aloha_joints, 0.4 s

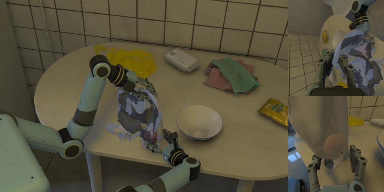R joints 59 -11 24 74 -77 80, 637 100 43, 2 98 -22, 100 -2 -1, 78. L joints 49 -10 112 12 -106 -93, 626 113 280, 70 -37 -61, -63 9 -77, 1. Torso joints 321. Camera 15 -733 1234, 41 61 -68, 83 -55 1
[0.864, -0.177, 1.948, 0.206, -1.849, -1.623, 0.01, 1.032, -0.184, 0.411, 1.283, -1.340, 1.394, 0.75, 0.321]

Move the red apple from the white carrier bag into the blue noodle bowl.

[0.909, -0.176, 1.942, 0.208, -1.884, -1.607, 0.00, 1.016, -0.189, 0.440, 1.275, -1.341, 1.408, 0.75, 0.321]
